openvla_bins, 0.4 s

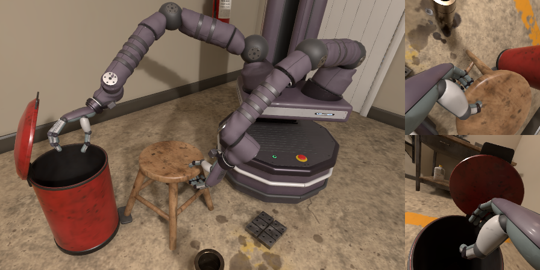R -443 44 842, -16 99 4, -80 -11 -60, 58, tips 15 6 139, 21 78 141, 4 79 140, -13 79 136, -28 81 121. L -41 133 932, -72 -7 69, 5 -100 -5, 28, tips 16 -25 139, 21 -70 140, 4 -65 140, -13 -62 135, -28 -66 121. Camera 908, 5 -84 -53

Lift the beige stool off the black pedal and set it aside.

138 90 159 114 134 79 130 128 128 128 128 128 128 128 128 128 128 128 128 128 128 128 128 128 128 128 128 128 29 128 128 128 128 128 128 128 128 128 128 128 128 128 128 128
